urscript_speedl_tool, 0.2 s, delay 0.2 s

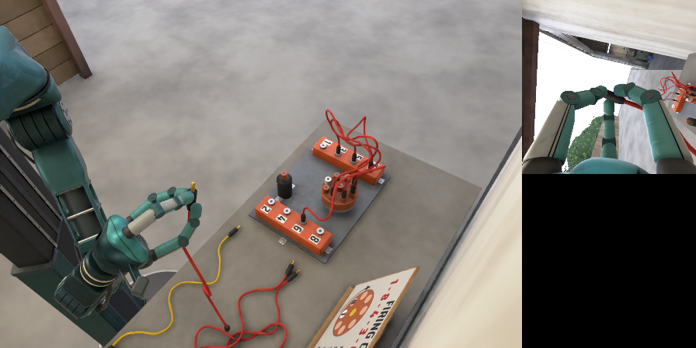R -161 515 377, 81 -18 56, -5 93 37, 14, tips 0 -12 153, 15 9 153, -15 9 152. Base. Camera 1180, -6 77 64, 100 8 0

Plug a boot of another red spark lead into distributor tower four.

speedl(in_tool([0.000, 0.000, 0.000, 0.00, 0.00, 0.00]), a=5)
rq_move(255)
set_thumb([0.000, 0.000, 0.000])
set_index([0.000, 0.000, 0.000])
set_middle([0.000, 0.000, 0.000])
set_base([0.000, 0.000, 0.00])
